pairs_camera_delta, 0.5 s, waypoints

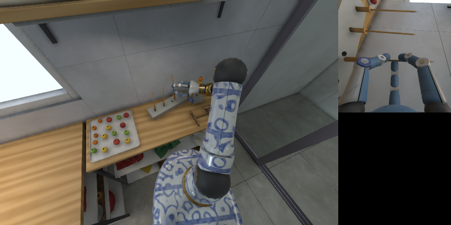R 32 -155 758, -97 -12 23, 0 -90 -44, 14, tips 0 -20 146, 16 9 147, -6 4 145. Base. Camera 698, 0 -58 -81

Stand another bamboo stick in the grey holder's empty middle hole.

position x=-5 y=+2 z=+3 rotation rx=-0.3 ry=-5.1 rz=+5.0 grip=-14 thumb thumb_x=+0 thumb_y=+1 thumb_z=+0 index index_x=-3 index_y=+0 index_z=+0 middle middle_x=+5 middle_y=-2 middle_z=-2 | base forward=+0 left=+0 turn_left=+0.0
